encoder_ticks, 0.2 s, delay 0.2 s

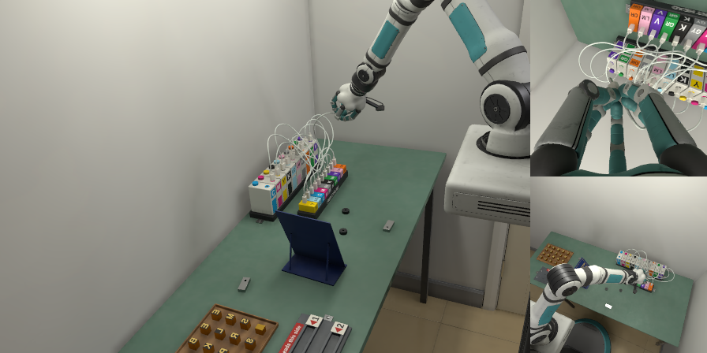R joints 35 36 107 -18 -4 -60, 618 -381 1102, 54 -35 -76, 68 72 15, 5, tips 0 -9 142, 12 -4 148, 9 7 143, -9 7 143, -12 -4 148. Torso joints 866. Base. Camera 23 1170 1775, 45 -75 -48, -88 -46 -10
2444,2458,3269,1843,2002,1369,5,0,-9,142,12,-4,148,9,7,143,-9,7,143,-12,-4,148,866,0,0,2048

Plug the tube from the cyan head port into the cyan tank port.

2352,2436,3345,1943,1899,1442,0,0,-3,138,-12,4,132,-1,-1,135,0,-1,135,9,3,133,866,0,0,2048
